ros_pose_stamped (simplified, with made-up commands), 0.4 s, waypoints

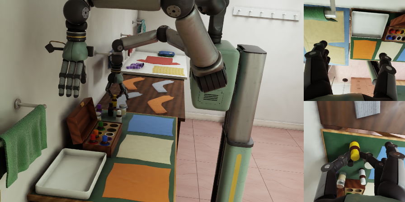R 558 -421 110, 2 1 -100, -98 -20 -2, 17, tips 0 -17 145, 23 81 144, 0 18 146, -23 81 144. L 522 423 424, 0 0 -100, 0 -100 0, 126, tips 0 76 145, 23 -74 147, 0 -74 147, -23 -74 147. Base. Camera 208 1389 733, 6 -94 -33, -99 -9 8
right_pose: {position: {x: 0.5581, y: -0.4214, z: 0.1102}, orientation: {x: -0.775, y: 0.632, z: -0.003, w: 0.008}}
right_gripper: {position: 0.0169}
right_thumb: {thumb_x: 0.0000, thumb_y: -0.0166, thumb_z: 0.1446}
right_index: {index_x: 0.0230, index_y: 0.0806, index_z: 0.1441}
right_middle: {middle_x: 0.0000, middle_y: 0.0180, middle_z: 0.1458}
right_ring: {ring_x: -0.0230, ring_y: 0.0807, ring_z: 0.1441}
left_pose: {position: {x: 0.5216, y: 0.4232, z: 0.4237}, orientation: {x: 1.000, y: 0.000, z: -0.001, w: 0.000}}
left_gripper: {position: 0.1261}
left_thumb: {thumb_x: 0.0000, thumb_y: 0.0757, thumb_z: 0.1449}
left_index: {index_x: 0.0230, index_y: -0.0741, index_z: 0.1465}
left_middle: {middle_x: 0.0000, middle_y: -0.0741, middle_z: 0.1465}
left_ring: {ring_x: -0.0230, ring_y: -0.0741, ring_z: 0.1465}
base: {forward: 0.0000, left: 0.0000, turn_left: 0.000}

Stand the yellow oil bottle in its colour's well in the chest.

right_pose: {position: {x: 0.5376, y: -0.4199, z: 0.1648}, orientation: {x: -0.775, y: 0.632, z: -0.003, w: 0.007}}
right_gripper: {position: 0.0023}
right_thumb: {thumb_x: 0.0000, thumb_y: -0.0055, thumb_z: 0.1400}
right_index: {index_x: 0.0230, index_y: 0.0784, index_z: 0.1447}
right_middle: {middle_x: 0.0000, middle_y: -0.0001, middle_z: 0.1388}
right_ring: {ring_x: -0.0230, ring_y: 0.0800, ring_z: 0.1445}
left_pose: {position: {x: 0.5215, y: 0.4235, z: 0.4236}, orientation: {x: 1.000, y: 0.000, z: -0.001, w: 0.000}}
base: {forward: 0.0001, left: 0.0000, turn_left: -0.001}
